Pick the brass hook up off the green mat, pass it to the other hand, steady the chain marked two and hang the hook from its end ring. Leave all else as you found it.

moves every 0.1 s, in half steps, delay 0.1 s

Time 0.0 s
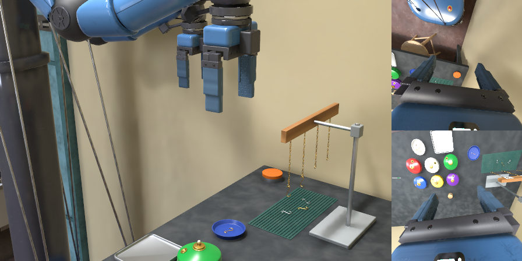C520 R512560454500600500558500582094e443526485 L497582577500600500558500582094e428549609

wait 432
R497498508496494495460 L517502480498496496460
R496496517491488487460 L535504456496492491460
R496494526487484480460 L552506436496488488460
R495492530485480476500 L566508423492486486500
R494492532483476475500 L570508416492486483500
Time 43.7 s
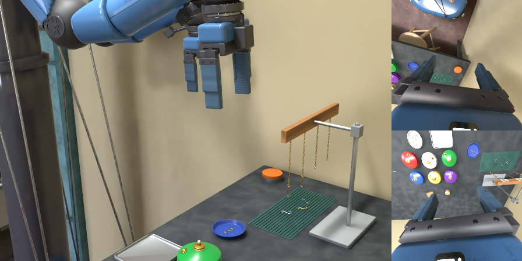C520 R511559457509599494551500586094e438531489 L504583568506600498553498585093e435550607

R494492532483476475500 L571508415492484483460
R493490533483478475460 L571506415492484483460
R495490535483478475460 L571506415490484482470
R495490535483476475464 L570508416490484482500
R494490536484476473500 L571508417493486481500
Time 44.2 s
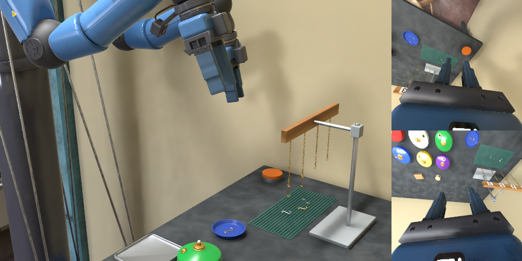C520 R510557466536592483531506595054e423542499 L524586544522597493539497592021e451551597

R494488536486478474500 L571506417493486481500
R495488535485478476500 L570506416492484483500
R494490532485480476500 L564506425491486485500
R493492529485482479500 L557504432492488486500
R495492523489486484500 L545502448496490488500
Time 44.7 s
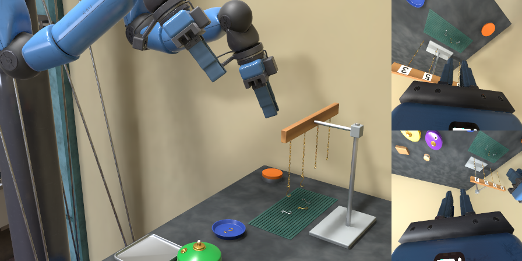C520 R508554476560577480513516598019e406548506 L543588522538592491525499597020e464548582

R496494517493490488500 L533502464496494491500
R498496511497494493500 L516502482
L505500496498498499500
R500500500
hold
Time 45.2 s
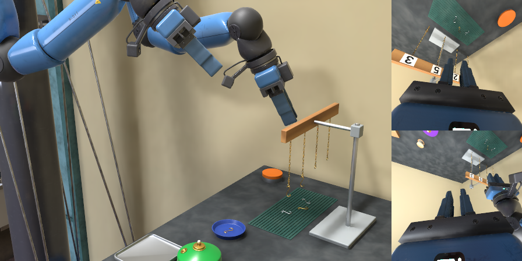C520 R507552480569570481506521598019e399550508 L550589513544589491520500598020e469545576

hold
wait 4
L499500502
R500508500e500508500 L499506502e499508502
R500520500e500520500 L500518500e500520500
R499530502e500532500 L500532500e500532500
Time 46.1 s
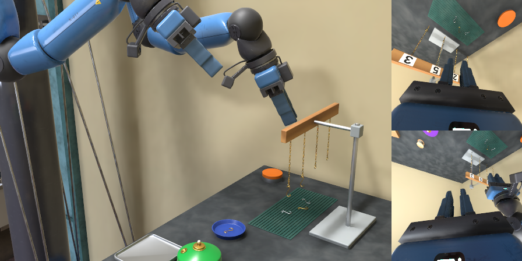C520 R508554480569570481506521598019e399552508 L550590513544589491520500598020e469547576

R500540500e500538500 L500540500e500538500
R500550500e494542501 L500548500e499540502
R500548500e497540501 L500548500e499540502
R500540500e500540500 L500542500e500540500
R500538500e500540500 L500538500e500540500
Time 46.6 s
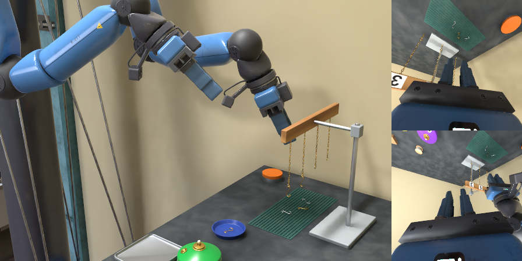C520 R508566480569570481506521598019e398563508 L550602513544589491520500598020e469558576

R500538500e500540500 L500538500e500540500
R499540502e500540500 L500540500e499540502
R500540500e500540500 L500540500e499540502
R500536500e503540499 L500536500e499540502
R500538500e500540500 L500538500e499540502
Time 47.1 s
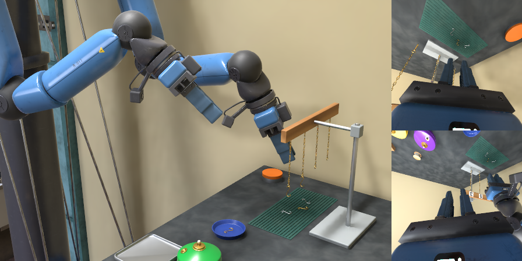C520 R508576480569570481506521598019e398572508 L550613513544589491520500598020e469567576

R499540502e500540500 L500540500e499540502
R497540501e500540500 L499540502e499540502
R500538500e500540500 L499538502e499540502
R500538500e503540499 L500536500e500540500
R500538500e503540499 L500538500e500540500
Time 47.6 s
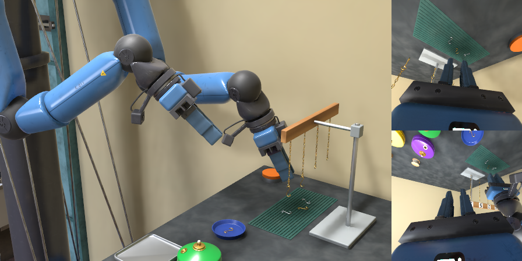C520 R507587480569570481506521598019e398583508 L550624513544589491520500598020e469578576

R500532500e503540499 L500534500e500540500
R500522500e507534497 L500522500e500536500
R500510500e506520499 L498510499e500520500
hold
L500500500
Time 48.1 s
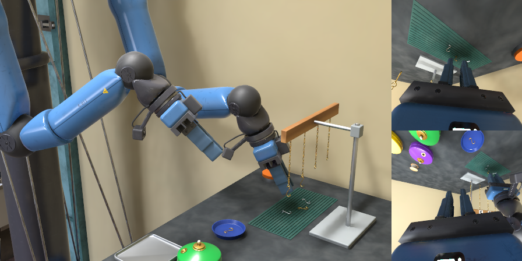C520 R508595480569570481506521598019e400593508 L550631513544589491520500598020e469588576

hold
hold
hold
hold
hold
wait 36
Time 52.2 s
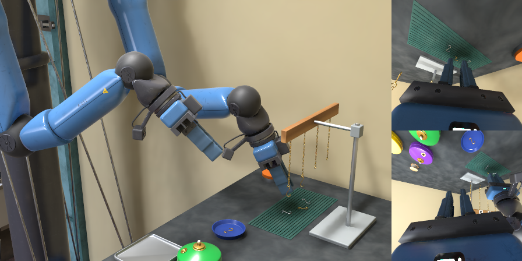C520 R508595480569570481506521598019e399592508 L550631513544589491520500598020e469588576

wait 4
L508504498
L517512496
L525518494
L530522493501500503500
L530526493
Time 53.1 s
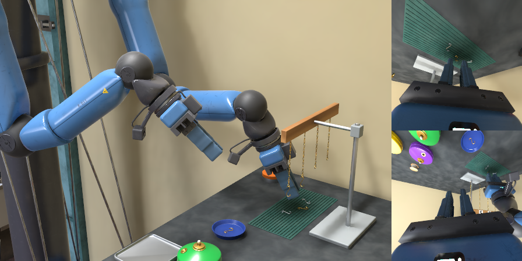C520 R507595480569570481506521598019e399592508 L554634512544589491520500598020e472587575

L526526493
L517524496
L507518500
hold
hold
